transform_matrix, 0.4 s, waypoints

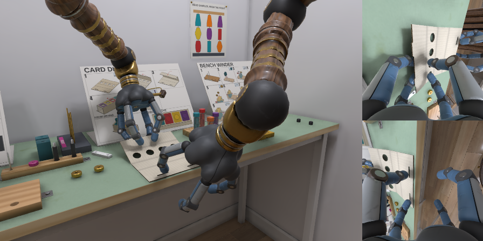R 400 70 -3, 66 6 -74, -59 65 -48, 107, tips 0 -63 179, 63 0 179, 0 63 179, -64 0 179. L 620 91 41, -47 -1 -88, -62 -71 33, 43, tips 0 32 179, 32 0 179, 0 -31 178, -31 0 179. Base. Camera -33 361 283, 82 -51 -25, -53 -85 -2
right matrix: -0.454 -0.593 0.665 0.400 -0.761 0.646 0.056 0.070 -0.463 -0.481 -0.745 -0.003; gripper: 0.107; thumb: 0.000 -0.063 0.179; index: 0.063 0.000 0.179; middle: 0.000 0.063 0.179; ring: -0.064 0.000 0.179
left matrix: 0.628 -0.621 -0.469 0.620 -0.705 -0.710 -0.005 0.091 -0.330 0.334 -0.883 0.041; gripper: 0.043; thumb: 0.000 0.032 0.179; index: 0.032 0.000 0.179; middle: 0.000 -0.031 0.178; ring: -0.031 0.000 0.179
base: 0.000 0.000 0.000

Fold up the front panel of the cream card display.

right matrix: -0.319 -0.647 0.693 0.403 -0.807 0.568 0.159 0.065 -0.497 -0.509 -0.703 -0.008; index: 0.064 0.000 0.179; ring: -0.064 -0.001 0.179
left matrix: 0.672 -0.664 -0.328 0.613 -0.704 -0.710 -0.003 0.095 -0.231 0.233 -0.945 0.034; ring: -0.032 0.000 0.179
